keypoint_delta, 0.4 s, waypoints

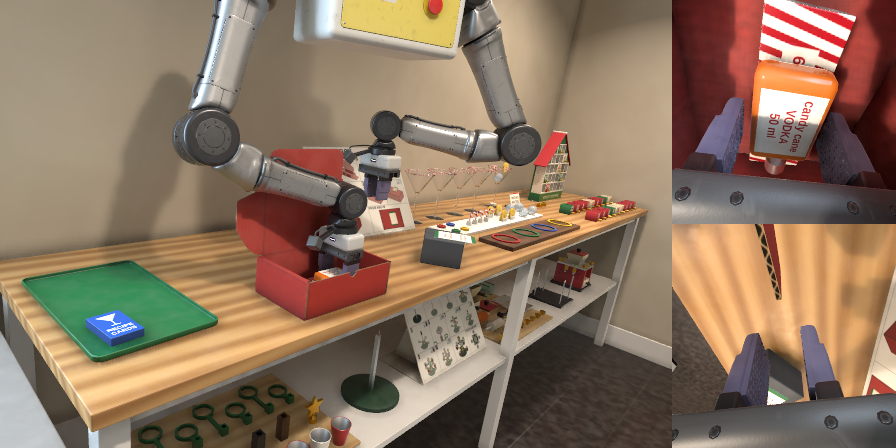R 128 228 1188, 0 100 0, -70 0 72, 30. L 45 385 1003, 0 100 0, -70 0 72, 64. Base. Camera 1281, 3 26 97, 99 -11 0

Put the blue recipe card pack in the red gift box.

R500500500 L498453498500500499500500500 B500500500
